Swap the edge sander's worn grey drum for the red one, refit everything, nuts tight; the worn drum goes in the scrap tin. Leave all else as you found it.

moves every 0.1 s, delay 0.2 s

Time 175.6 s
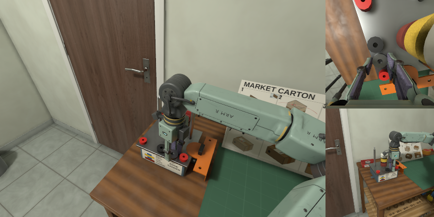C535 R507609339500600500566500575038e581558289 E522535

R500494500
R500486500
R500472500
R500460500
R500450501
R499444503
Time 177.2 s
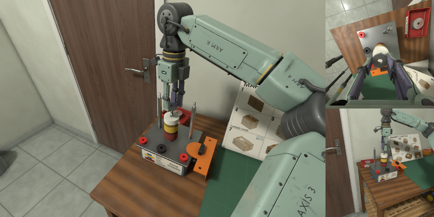C535 R506572360500600499566500575038e565541299 E522535

hold
hold
R500505500
R500509500
R500513500
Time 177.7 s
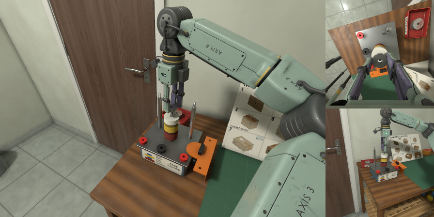C535 R506574360500600500566500575038e565542300 E522535

R500514500
R500514500
R500511500
R500506500
hold
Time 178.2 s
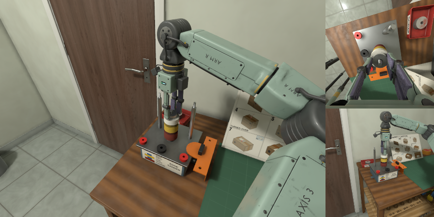C535 R506581360501600500566500575038e567545300 E522535

hold
R500500500500500500514
hold
hold
hold
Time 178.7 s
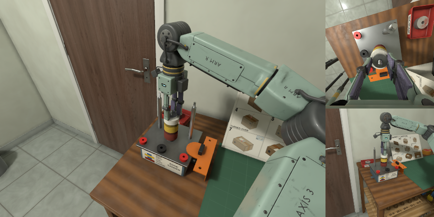C535 R506581360500600500566500575042e567545300 E522535

hold
hold
R500496500500495500500
R500490499500486500500
R497482496500473500496
R494475490500458500500
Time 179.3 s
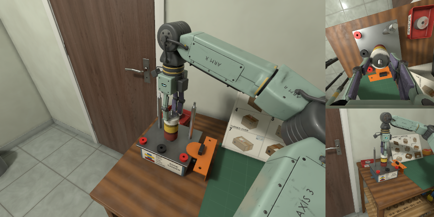C535 R506581360500600500564500577052e567545300 E522535

R489477482500450500500e498498501
R485488473500449500500e501497497
R483504470499447500500e505499494
R486522475499446500500e508509497
R491539483499446500500e510516498
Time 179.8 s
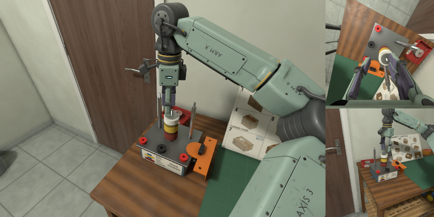C535 R501571353500600501495499600048e566545300 E522535

R495552491499448500500e512518497
R498555496500454500500e511522499
R499549499500461501500e509525502
R500537500500473501500e506513498
R500524500500487500500e503500496
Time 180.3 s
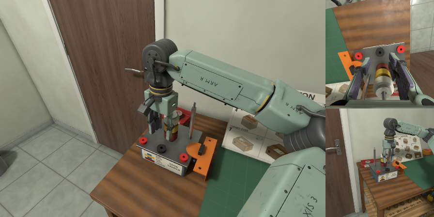C535 R497592345501600500416500554048e572553299 E522535

R500512500e502498497
R500504500
hold
hold
R500500500
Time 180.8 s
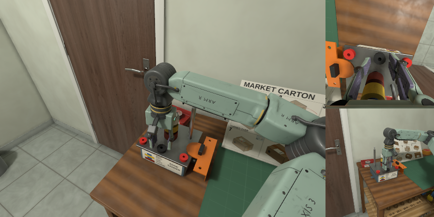C535 R497604345500600500405500531048e573556298 E522535

R500503500
R500508500
R501512500
R501513500
R500510500500500500482
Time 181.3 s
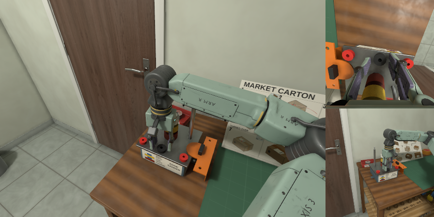C535 R497606345500600500405500532048e574557299 E522535

R500505500
hold
hold
hold
hold
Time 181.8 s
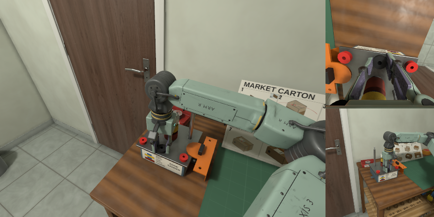C535 R497610345500600500405500532033e574558299 E522535

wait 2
R500494500
R500487500500499500500
R500475500500498500500
R500463500500497500500
R501452502500495500500
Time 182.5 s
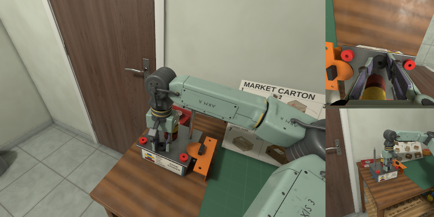C535 R497606345500600500405500531033e574557298 E522535

R502446505500490500500
R507444514500479500500
R512451522499468500500e487489509
R515461527499462500500e487485506
R516473528500460500500e488491507
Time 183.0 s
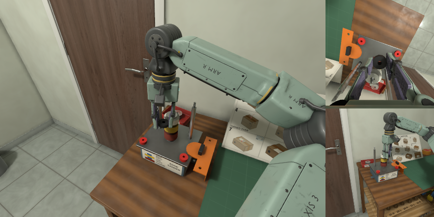C535 R499579349500600500400500507033e570549299 E522535

R514489524501464499500
R510503517501471499500
R505511509500481500500
R502512503500490500500
R500508501
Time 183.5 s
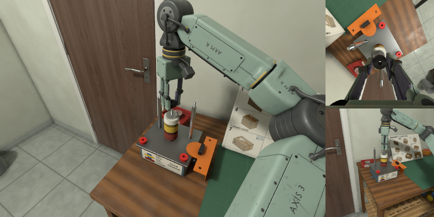C535 R506570360500600500415500448033e565547303 E522535

R500503500501499499500
hold
hold
hold
R500502500
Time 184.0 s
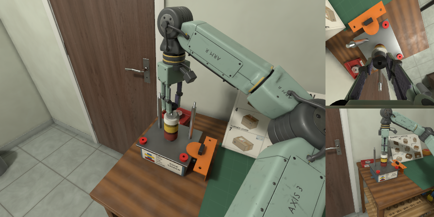C535 R506573360500600500418500443033e566550304 E522535

R500505500
R500506500
R500506501
R500506501e502500498
R500506500e502497497
R500505499e502496496
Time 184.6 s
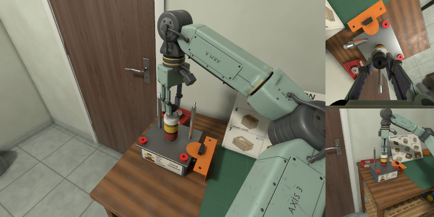C535 R506576361500600500418500443033e566551304 E522535

R500503500
hold
R500500500
hold
R500500500500501501500
R500500500500507501500
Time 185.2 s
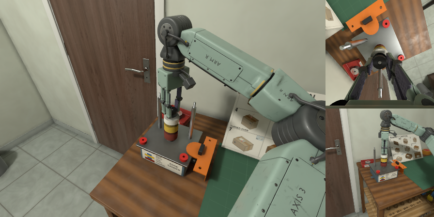C535 R506578361500600500418500443033e567550303 E522535

R500501500500516500500
R500501500499532500500
R500501500499549500500
R500501500500559500500
R500501500500561500500e498477487
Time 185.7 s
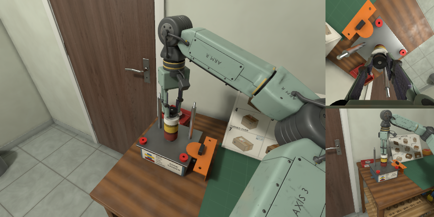C535 R506578361500600500403500474033e567548302 E522535

R500501500500560500500
R500501500500561500500e498491495
R500501500500561500500e500501500
R500501500500560500500e500502501
R500501500500559500500e501503502
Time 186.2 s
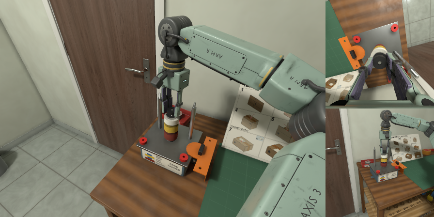C535 R506578361500600500435500576033e566539297 E522535

R500501500500560500500e501502501
R500501500500560500500e500500500
R499501500500561500500e500502501
R499501500500560500500e499499500
R499501500500561500500e500501501
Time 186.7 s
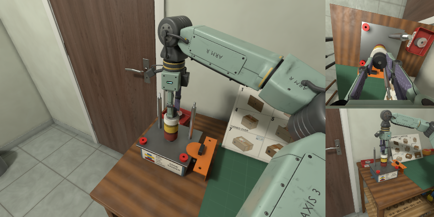C535 R506578361500600500539500592033e566539297 E522535

R499501500500560500500e500500500
R499501500500560500500e500501500
R499501500500560500500e500501501
R499501500500560500500e500499500
R499501500500561500500e500501501
